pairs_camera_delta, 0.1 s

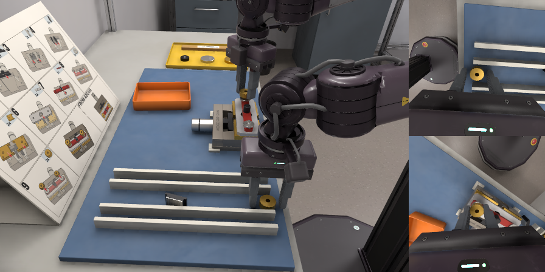R 99 -108 761, -2 81 58, 59 48 -65, 27. L 113 113 566, -2 81 59, -100 -5 3, 42. Base. Camera 450, 2 -81 -59

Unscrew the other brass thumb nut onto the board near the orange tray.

R: position x=+0 y=-1 z=+0 rotation rx=+0.7 ry=-22.5 rz=-16.3 grip=-27 | L: position x=-1 y=+0 z=+0 | base forward=+0 left=+0 turn_left=+0.0
